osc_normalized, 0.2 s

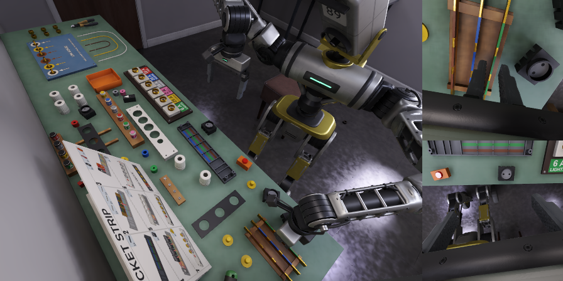R 325 -239 259, 0 0 -100, 0 -100 0, 110. L 527 161 50, 0 0 -100, -98 21 0, 20. Base. Camera 823 48 696, -52 -33 -79, -62 78 9

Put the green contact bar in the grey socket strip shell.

[0.000, 0.000, 0.000, 0.000, 0.000, 0.000, -1.00, -0.004, 0.018, -0.072, 0.000, 0.000, 0.000, 0.64, 0.000, 0.000, 0.000]
